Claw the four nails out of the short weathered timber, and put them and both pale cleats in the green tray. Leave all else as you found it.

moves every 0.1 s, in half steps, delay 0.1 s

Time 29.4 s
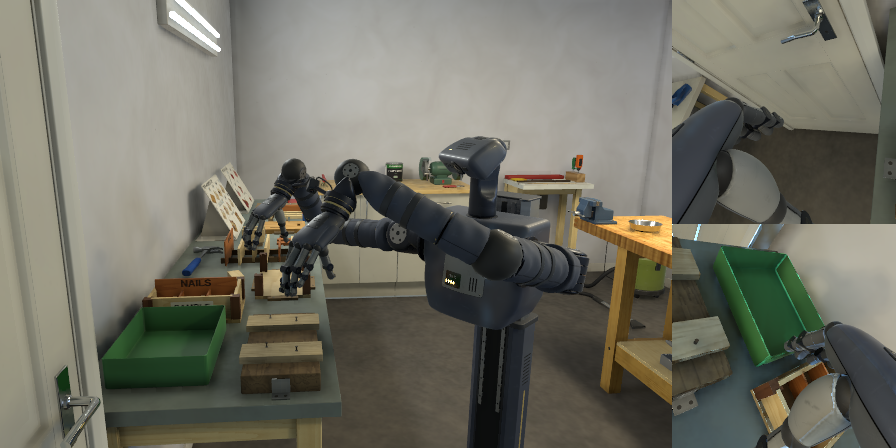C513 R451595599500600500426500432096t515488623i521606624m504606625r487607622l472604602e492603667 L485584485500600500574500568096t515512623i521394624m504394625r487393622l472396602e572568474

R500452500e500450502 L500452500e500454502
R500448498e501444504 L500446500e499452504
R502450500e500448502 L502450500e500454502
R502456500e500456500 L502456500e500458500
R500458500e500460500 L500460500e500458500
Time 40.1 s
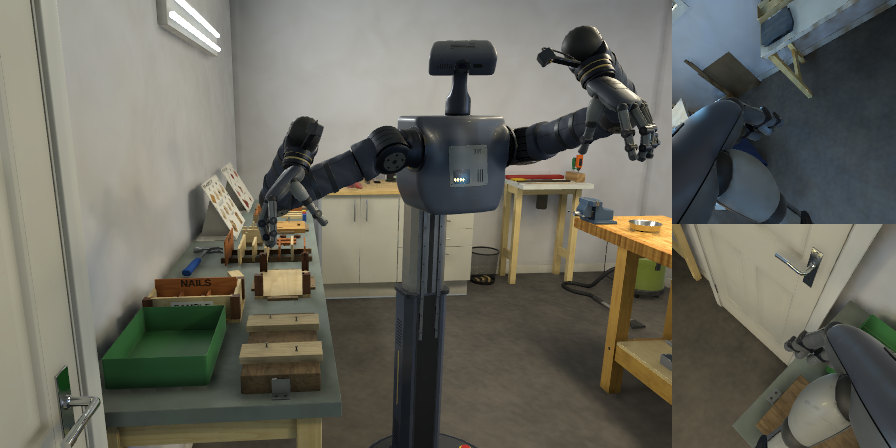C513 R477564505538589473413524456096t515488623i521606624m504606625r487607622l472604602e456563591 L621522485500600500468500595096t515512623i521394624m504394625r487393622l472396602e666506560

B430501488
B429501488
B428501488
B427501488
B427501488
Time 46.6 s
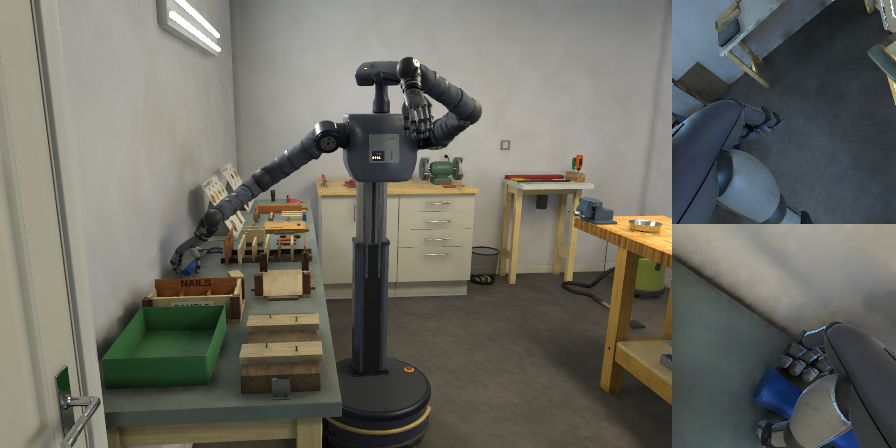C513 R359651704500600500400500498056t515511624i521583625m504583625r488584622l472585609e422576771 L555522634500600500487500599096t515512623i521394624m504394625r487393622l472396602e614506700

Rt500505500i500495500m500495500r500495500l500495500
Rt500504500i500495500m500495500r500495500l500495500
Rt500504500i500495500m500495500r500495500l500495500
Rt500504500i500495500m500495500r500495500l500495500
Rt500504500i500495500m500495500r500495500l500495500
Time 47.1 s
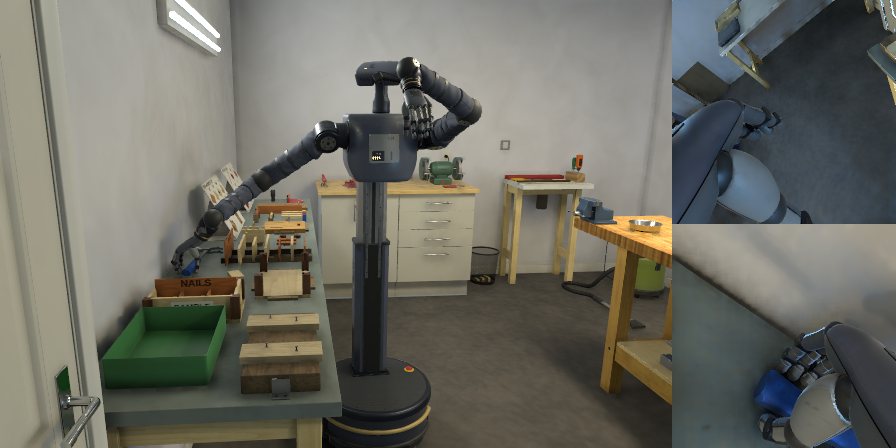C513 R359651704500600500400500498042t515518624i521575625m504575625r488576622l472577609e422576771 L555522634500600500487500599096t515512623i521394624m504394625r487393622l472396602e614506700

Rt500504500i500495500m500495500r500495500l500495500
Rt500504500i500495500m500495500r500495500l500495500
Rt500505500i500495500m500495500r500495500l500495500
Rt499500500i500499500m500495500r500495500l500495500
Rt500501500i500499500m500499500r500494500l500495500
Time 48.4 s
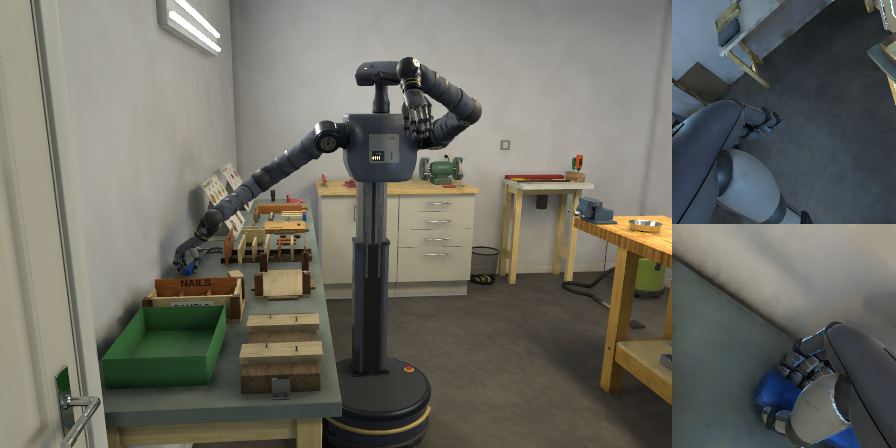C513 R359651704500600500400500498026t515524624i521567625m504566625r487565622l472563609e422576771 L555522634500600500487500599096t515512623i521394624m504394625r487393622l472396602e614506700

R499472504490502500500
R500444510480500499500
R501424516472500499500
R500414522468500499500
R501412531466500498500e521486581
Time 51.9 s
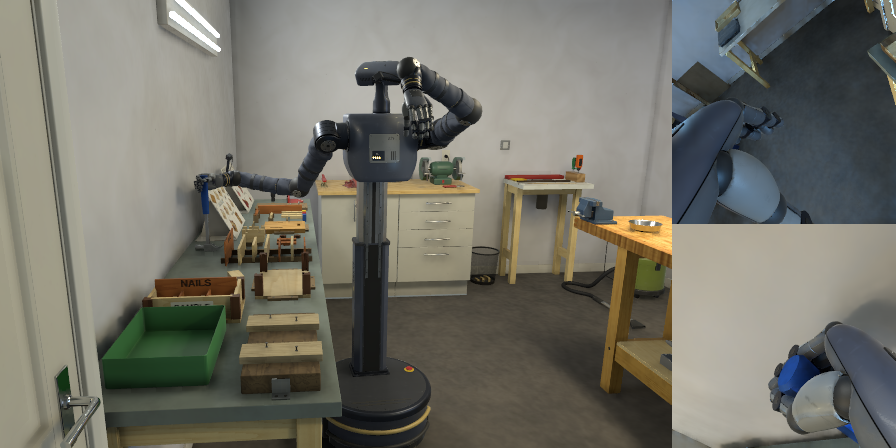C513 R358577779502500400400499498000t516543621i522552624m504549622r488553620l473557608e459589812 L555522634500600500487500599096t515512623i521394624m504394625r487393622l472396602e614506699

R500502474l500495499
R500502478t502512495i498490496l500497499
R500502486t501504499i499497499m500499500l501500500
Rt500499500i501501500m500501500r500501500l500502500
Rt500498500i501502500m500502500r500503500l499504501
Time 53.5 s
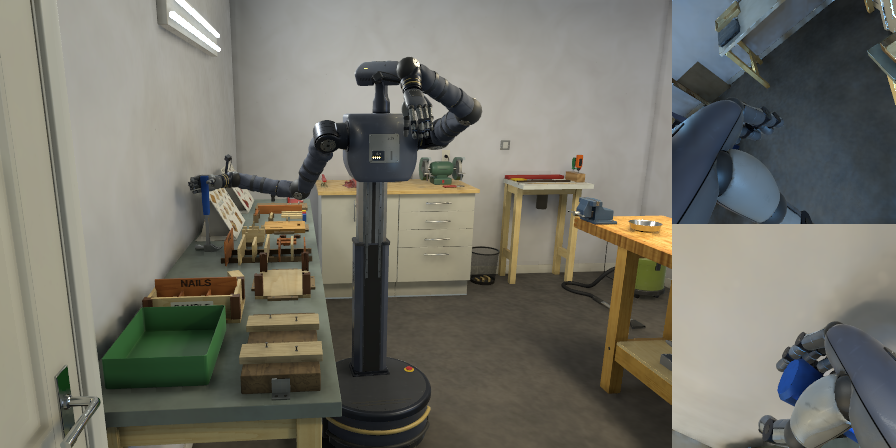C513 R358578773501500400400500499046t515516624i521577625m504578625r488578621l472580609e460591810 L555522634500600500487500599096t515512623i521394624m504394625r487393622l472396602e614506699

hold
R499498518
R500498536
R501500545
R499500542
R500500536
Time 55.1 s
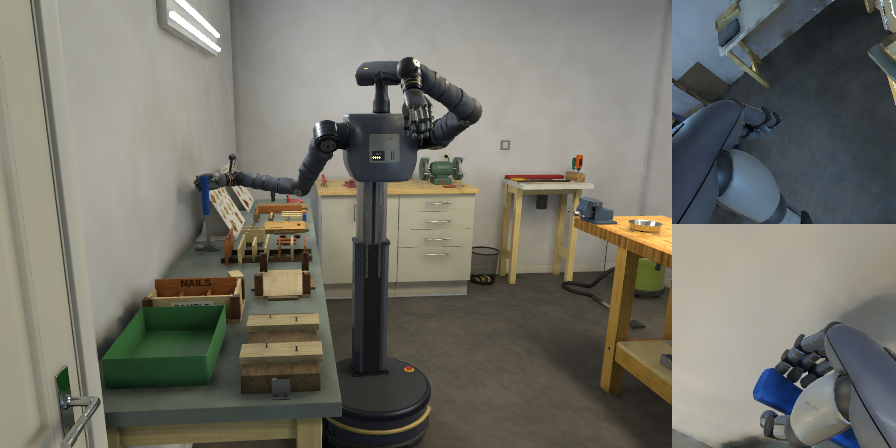C513 R360578786501500400400500499037t515521624i521573625m504572625r488573621l472574609e460588813 L555522634500600500487500599096t515512623i521394624m504394625r487393622l472396602e614506699

Ri500495500m500495500r500496500l500495500
Rt500504500i500495500m500495500r500496500l500495500
Rt500499500i501500500m501500500r500495500l500496500
Rt501512498i500495499m500498499r500496500
Rt502524493i499489497m500495498r500497500
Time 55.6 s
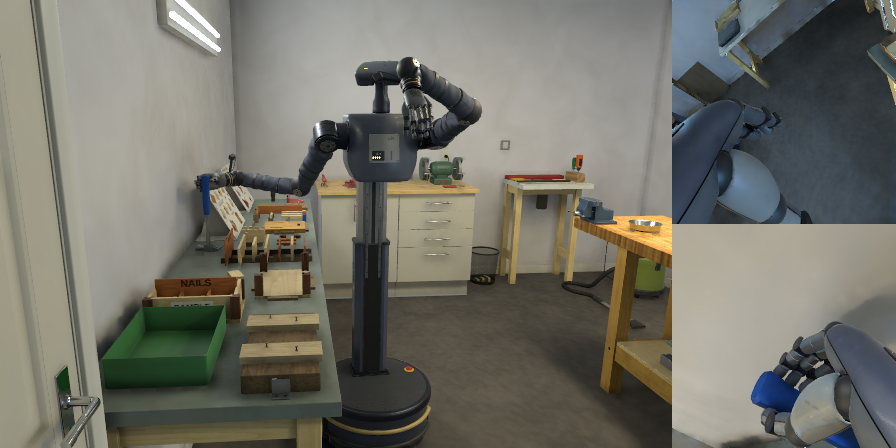C513 R360578786501500400400500499031t515523624i521569625m504568625r488566621l472567609e460588813 L555522634500600500487500599096t515512623i521394624m504394625r487393622l472396602e614506699

Rt503532488i499484495m500492497r500496499
Rt503530489m500491497r500495498
Rt503530489i500481494m500489496r500494498l500498500
hold
hold
R502470500m501490497 L518504477489506502500
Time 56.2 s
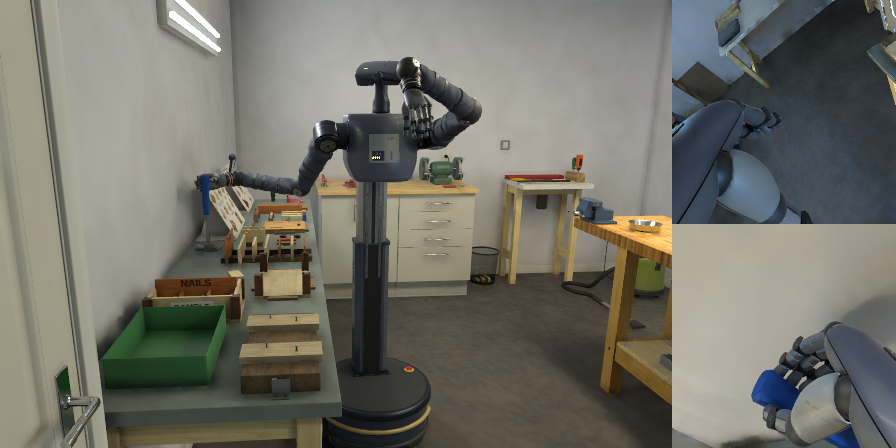C513 R360578786501500400400499499026t515526624i521568625m503567625r487566622l472564609e460588813 L555522634500600500487500599096t515512623i521394624m504394625r487393622l472396602e614506699

R502436500 L535506451479510505500
R504408499 L551508440473512506500
R506394499 L561508437469514505500
R506388499 L563508442467516503500
R503390492500498500500 L559506449468514499500
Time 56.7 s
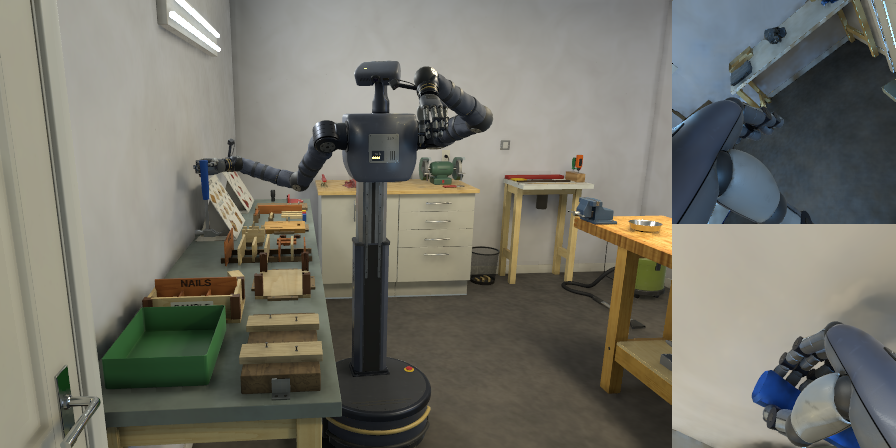C513 R360558786501500400400500499026t515526624i521568625m504567625r487566622l472564609e459583818 L566523619496597478497522598096t515512623i521394624m504394625r487393622l472396602e625512700

R503400472500496500500 L558504457468514497500e556528516
R507414448500494500500 L557504461466514494500e557528520
R513440423498492500500 L561504466467512492500
R518464404498488500500e479512478 L562506472469512491500
R518484394500488500500e477522468 L559504477469512489500
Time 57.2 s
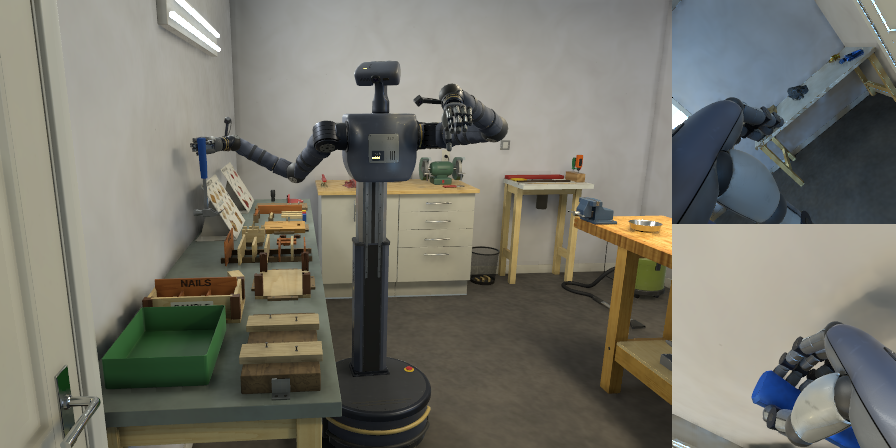C513 R362537773507500400400500493026t515526624i521568625m504567625r487566621l472564609e455574823 L582524607496586450512550586096t515512623i521394624m504394625r487393622l472396602e640521705

R516492393500488502500e480518472 L554504483470512487500
R520498396498488500500e482512477 L550502492470512485500
R523498398498488500500e481508479 L549502500470512483500
R531496400500488500500 L548504506473512481500
R537496401500486500500 L547506508473512481500
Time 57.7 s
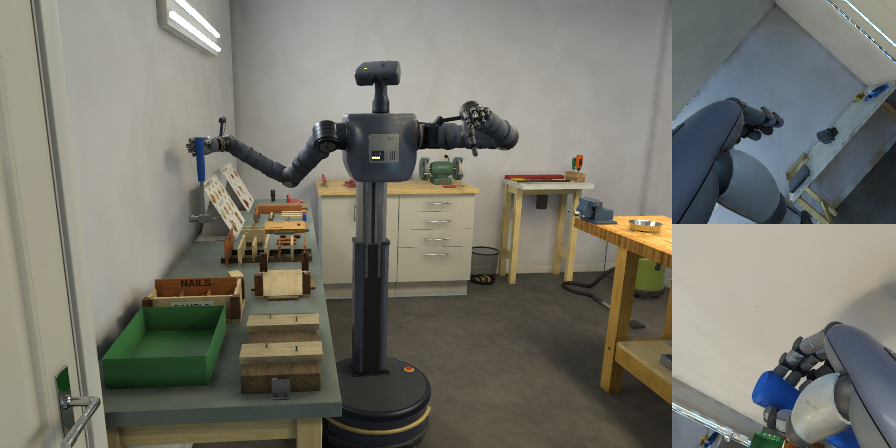C513 R368536743519500402402500481026t514526624i521568625m504567626r487566621l472564609e449578816 L596524604501569428530569566096t515512623i521394624m504394625r487393622l472396602e653528712

R543496404500486500500 L543506511473512481500
R547496404500486500500 L538506515475512480500
R549498405500488500500 L535506520477512478500
R550498407500488500500t505531488r501496499 L532508526477514478500
R556496410500486500500e478494486 L528512529478514476500
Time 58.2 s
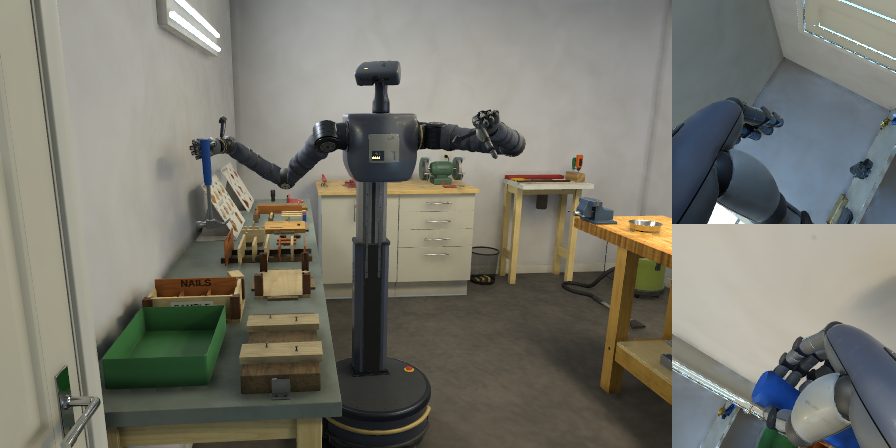C513 R380536716532500405405500468026t515526624i521568625m504567625r487565621l472564609e444579810 L606525607504549413551574544096t515512623i521394624m504394625r487393622l472396602e663535722

R561496413500486502500e476490486 L525514531478512476500
R565498418500486500500e475490482 L523514534478514476500
R566496420500484500500e473488479 L520516538480514476500
R570496421500484500500e471486479 L515516541482514475500
R574496423500486500500e469484477 L511518542482516475500
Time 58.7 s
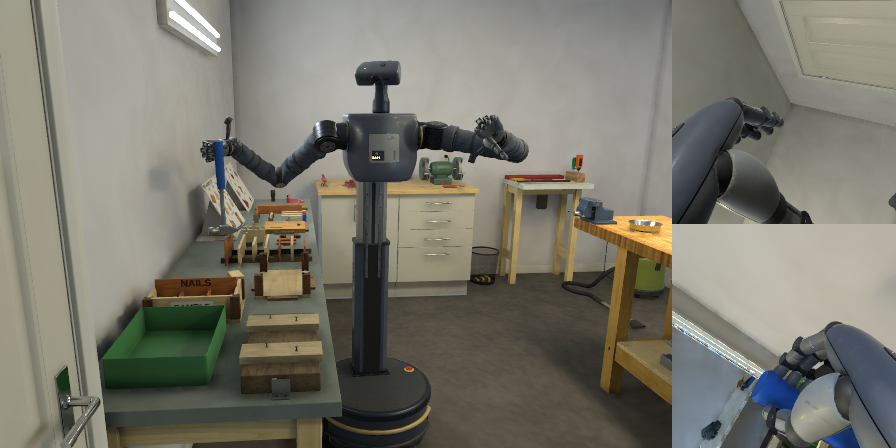C513 R398535692545500411411500455026t515526624i522568625m504567626r488565621l472564609e437577805 L611528616501529404572566521096t515512623i521394624m504394625r487393622l472396602e670542732

R577496428500486500500e468484474 L509522544482516475500
R581496431498484500500e469484470 L508524546482516475500
R582498433498484500500e468486464 L508524548484516473500
R584496437500484500500e469490456 L505526552484518473500
R585496439500484500500e472494451 L503530553486518475500
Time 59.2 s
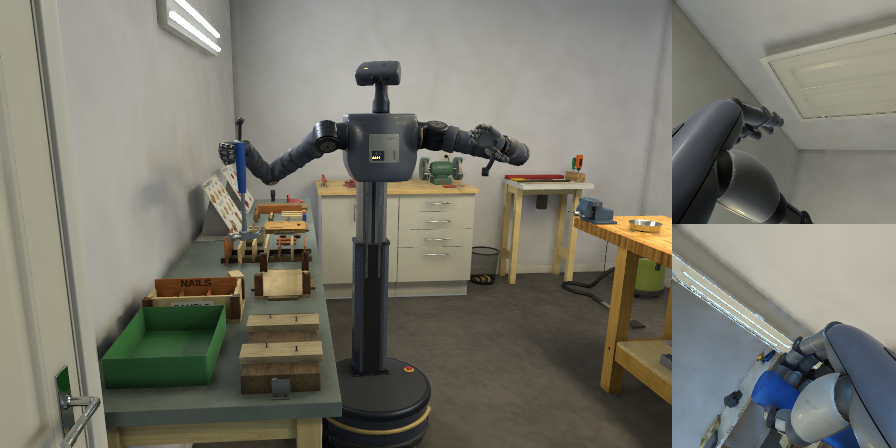C513 R420536672558500418418500442026t515526624i522568625m504567626r488565621l472564609e428573797 L613533629491514401589546499096t515512623i521394624m504394625r487393622l472396602e676546744

R587496442500484500500 L501530555486518475500
R590498446500484500500 L501532557486520473500
R592496449500484500500 L498534559488522474500
R594496451500484500500 L498536560490522474500
R595496453500482500500 L500536563490522474500
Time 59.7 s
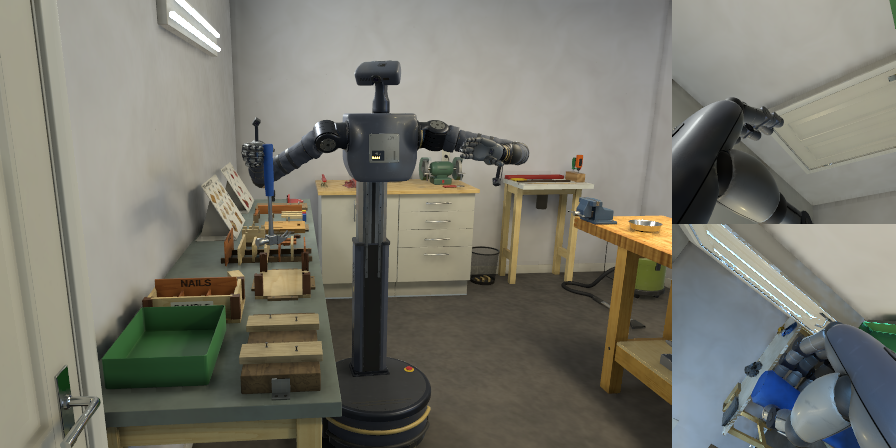C513 R445535656570500429429500430026t515526624i522568625m504567626r488565621l472564609e422573781 L612542644475505403595522476096t515512623i521394624m504394625r487393622l472396602e680547755

R597496456500482500500e486494429 L499538565492522474500
R598496458500482500500e488492425 L498538569492522474500
R598496462500482500500e497498422 L500540569494524475500
R597498466500484500500e503500421 L500540569494524477500
R601498468500484500500e509502420 L501538565495522479500
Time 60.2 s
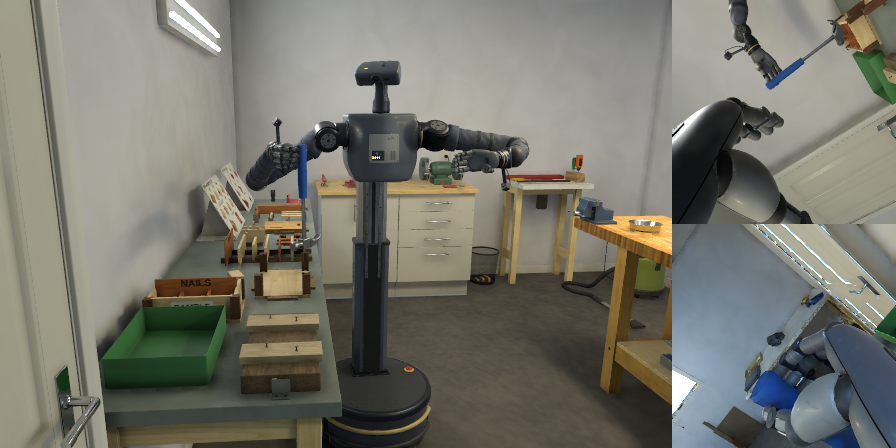C513 R473535644581500442442500419026t515526624i522568625m504567626r488565621l472564609e420573760 L611553663456506410589496456096t515512623i521394624m504394625r487393622l472396602e683542767

R603496469500482500500e518508418 L503532555497520481500
R602496473500482500500 L503518533498514489500
R602498475500484500500
R603498477500484500500
R607496482500482500500
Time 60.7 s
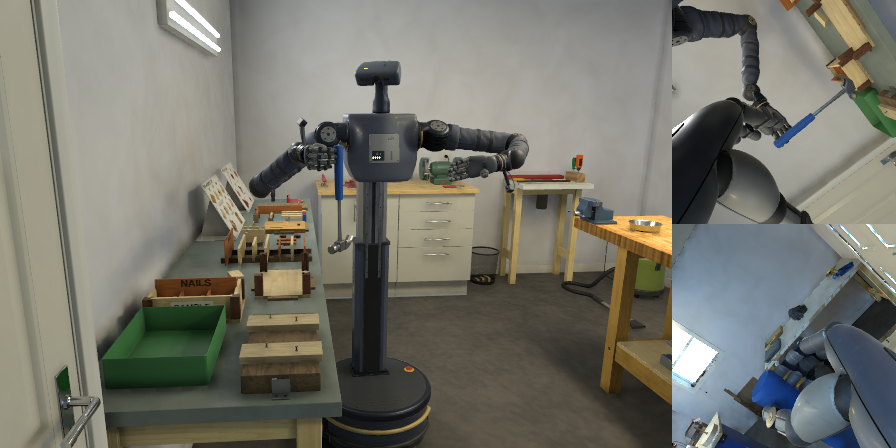C513 R501535637589500455455499411026t515526624i522568625m504567626r488565621l472564609e426577738 L610559673446509416582485445096t515512623i521394624m504394625r487393622l472396602e684539772

R608496488500482500500 L500498502
R607496492500484500500e564518434
R608496496500484500500e567516438
R608496498500484500500e571516443
R608496500500484498500e571514449
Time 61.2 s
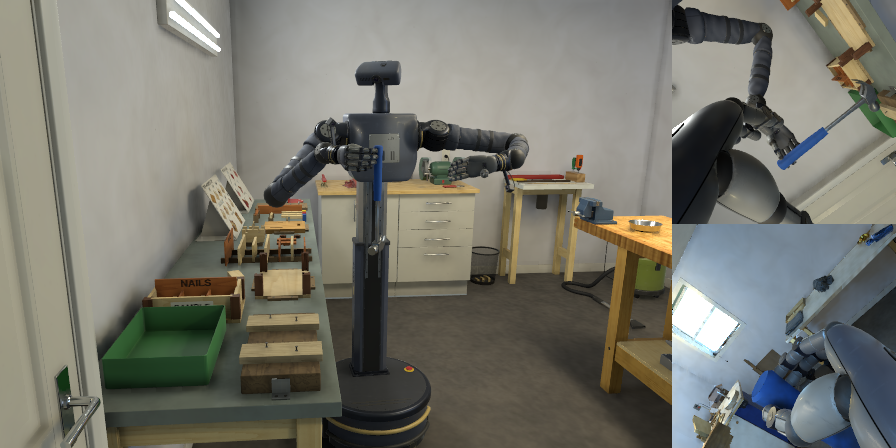C513 R531535634595500470470499405026t515526624i522568625m504567626r488565621l472564609e443582719 L610559673446509416582485445096t515512623i521394624m504394625r487393622l472396602e684539772

R607496506500486500500e572510455
R606498512500486500500e574508460
R605496516500486500500e573506464
R604496520500486500500t505531489i498482495m500490496
R602496523500486500500
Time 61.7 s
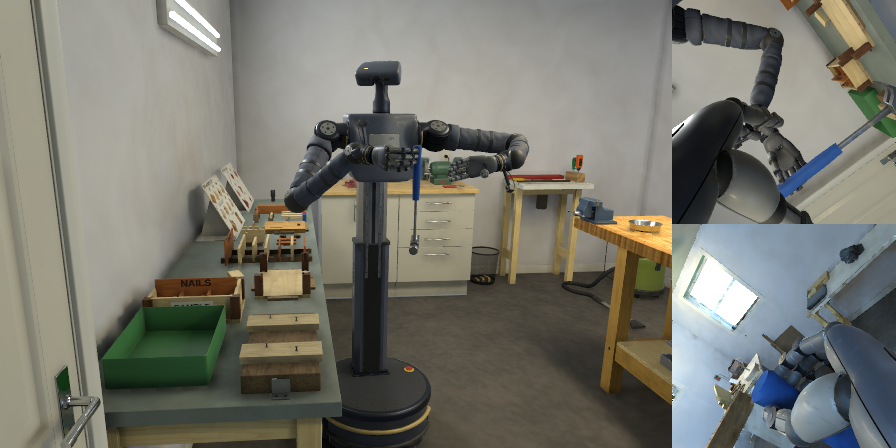C513 R561535636599500484484500401026t515526624i521568625m504567626r488565621l472564609e463585706 L610559673446509416582485445096t515512623i521394624m504394625r487393622l472396602e684540772

R596498522500486500500
R586496521500488498500
R572496518500490500500e551494486
R556496516500492500500e529486483
R531496509e512488488
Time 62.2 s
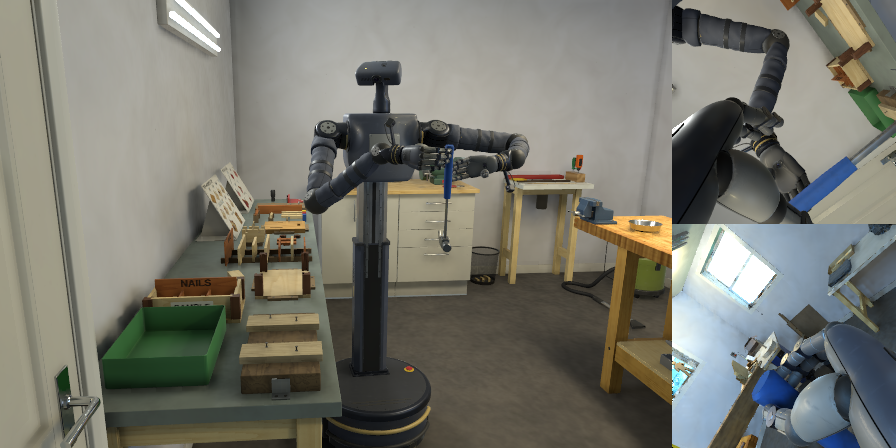C513 R585535641600500495495499400026t516527624i519569626m503567625r488564621l472564609e482585701 L611559673446509416582485445096t515512623i521394624m504394625r487393622l472396602e684539772

hold
hold
hold
hold
hold
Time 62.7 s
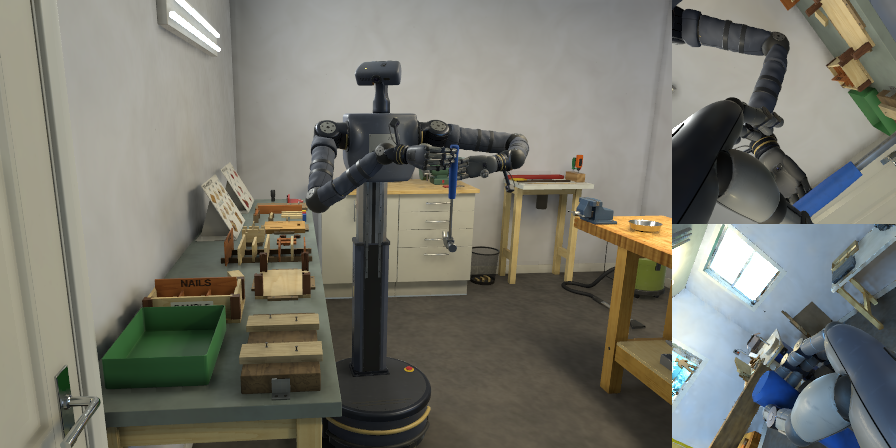C513 R588535642600500496496499400026t515526624i519568626m503567625r488564621l472564609e483584700 L610559673446509416582485445096t515512623i521394624m504394625r487393622l472396602e684539772

R499496504 L499500504
R499494504
L499498504
hold
hold
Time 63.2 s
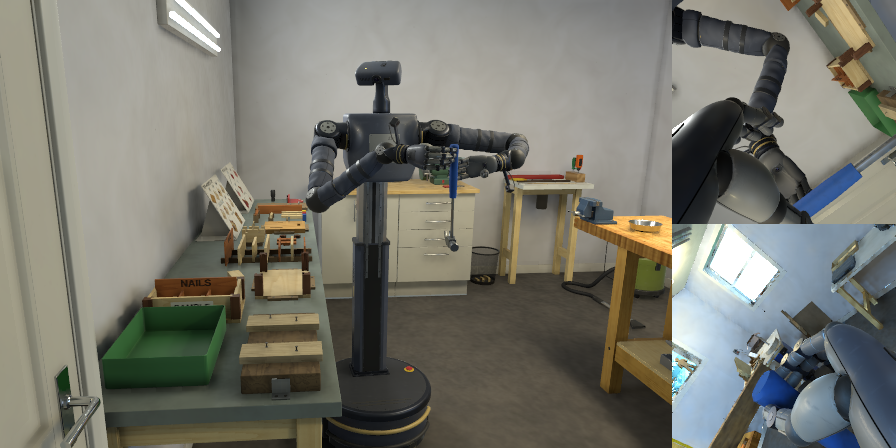C513 R588535642600500496496499400026t515526624i519568626m503567625r488564621l472564609e483583700 L611559673446509416582485445096t515512623i521394624m504394625r487393622l472396602e684539772

hold
B501500500
B505500500
B511500499
Rt504530489i501481494m501490496r500499500 B517500499
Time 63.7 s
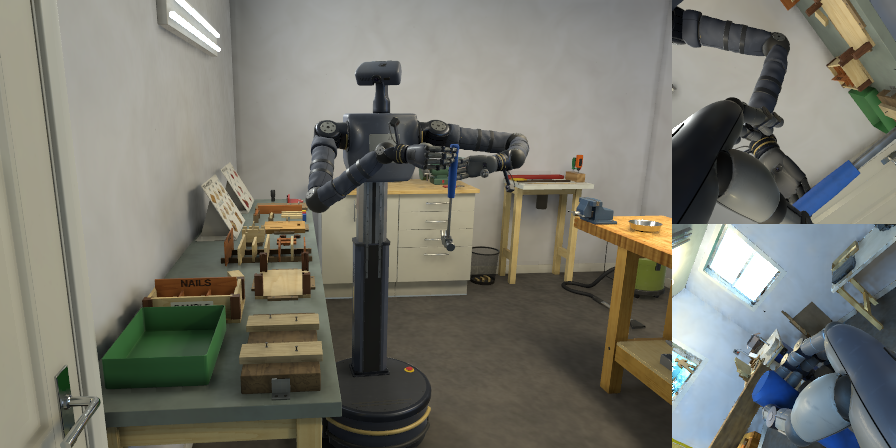C513 R588535641600500496496499400026t516526624i519568626m503566625r488564621l472564609e483583699 L611558672446509416582485445096t515512623i521394624m504394625r487393622l472396602e684539772

B522500498
B528500498
B533500498
R498498500 B538500498
B543500497
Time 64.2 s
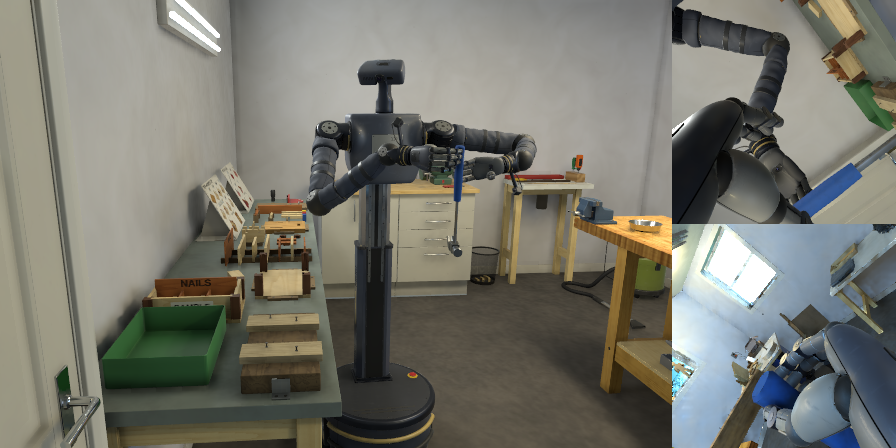C513 R589535626600500495495500400026t515526624i520568626m503567625r488565621l472564609e485583686 L612559657445509417582485445096t515512623i521394624m504394625r487393622l472396602e686539757

B548500496
B552500496
B555500496
B559500496
B562500495
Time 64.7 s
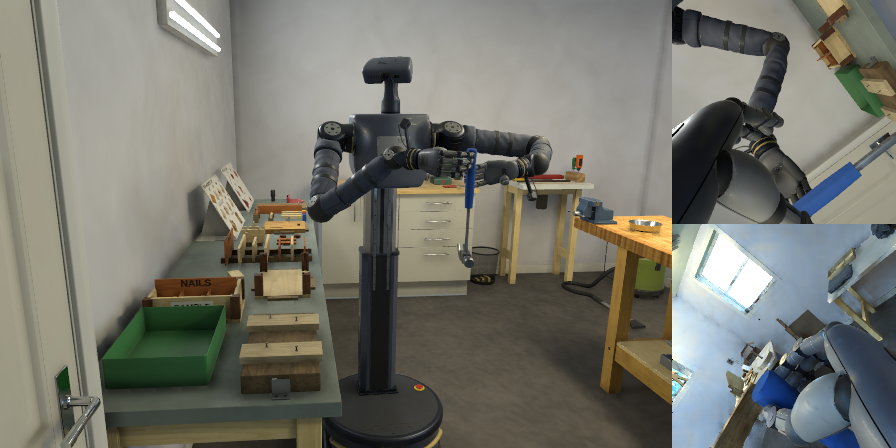C513 R590535597600500494494500400026t515526624i520568626m503567625r488565621l472564609e487583660 L614559628444509417581485444096t515512623i521394624m504394625r487393622l472396602e689539729

B565500495
B567500495
B569500495
B571499495
B572499495
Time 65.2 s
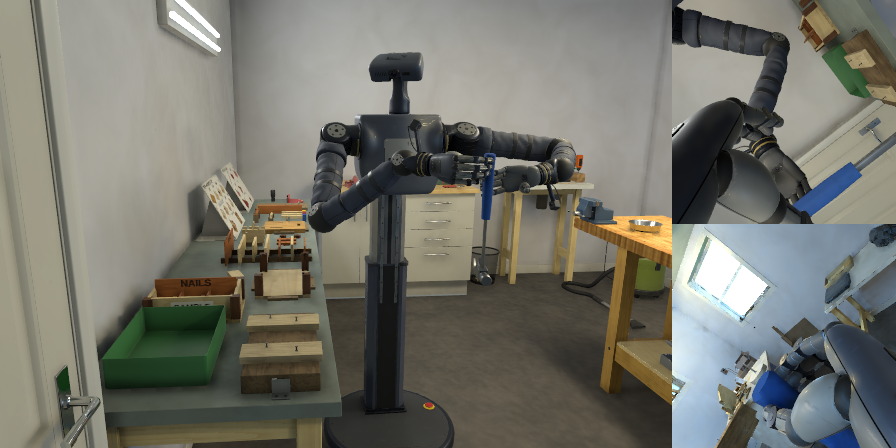C513 R591535560600500492492500400026t515526624i520568626m503567625r488565621l472564609e489583625 L615559590443509418580485442096t515512623i521394624m504394625r487393622l472396602e692539690

B572500496
B573500497
B572500495
B571499494
B570499495
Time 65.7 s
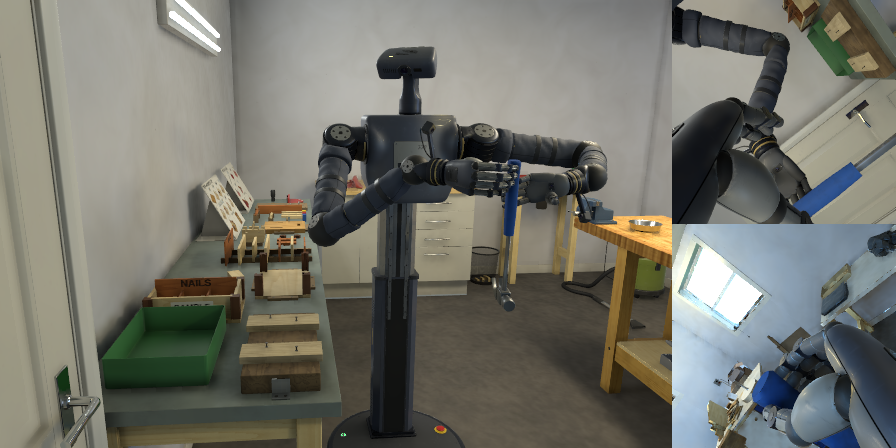C513 R592535519600500491491500400026t515526624i520568626m503567625r488565621l472564609e491583586 L617559548441509420579485441096t515512623i521394624m504394625r487393622l472396602e695539648

B569500497
B566500497
B563500495
B560500496
B557500496
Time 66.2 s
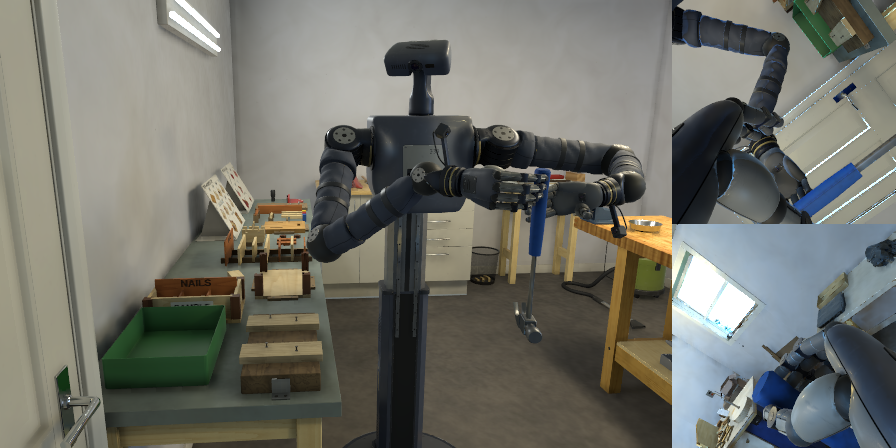C513 R592535481599500489489500401026t515526624i520568626m503567625r488565621l472564609e492583550 L617559510440509421578485439096t515512623i521394624m504394625r487393622l472396602e697539608

B554500496
B550500496
B545500496
B540500497
B535500498
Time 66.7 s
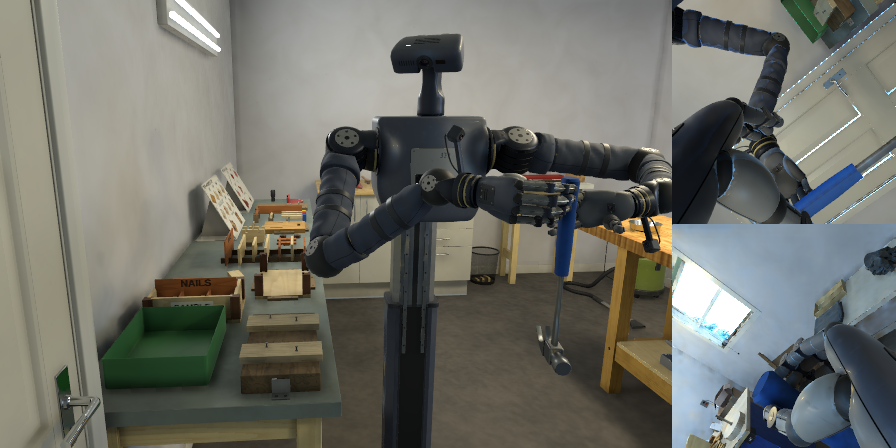C513 R591536453599500487487500401026t515526624i520568626m503567625r488565621l472564609e492583522 L617559481439510421577485438096t515512623i521394624m504394625r487393622l472396602e699539577

B530500498
B525500498
B519500498
B514500499
B508500500
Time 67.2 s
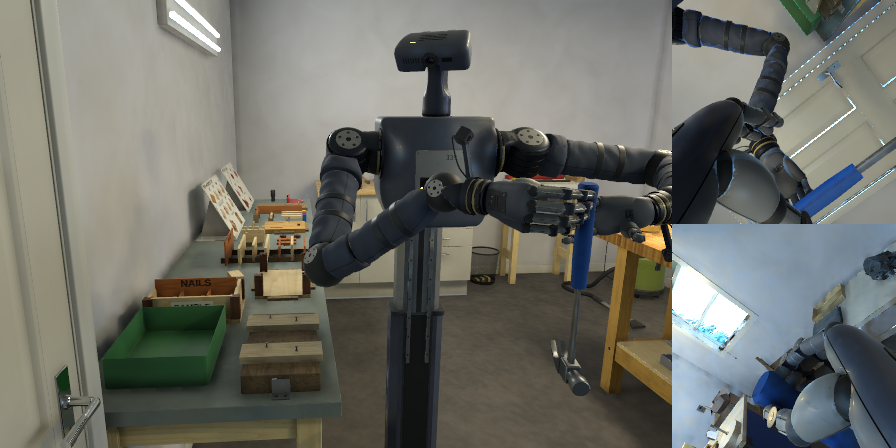C513 R591536438599500487487500401026t515526624i520568626m503567625r488565621l472564609e492583507 L617559467438510422577485438096t515512623i521394624m504394625r487393622l472396602e699539560

B503500499
B500500495
B499500488
B499500480
R496498499 L496500499 B500500471
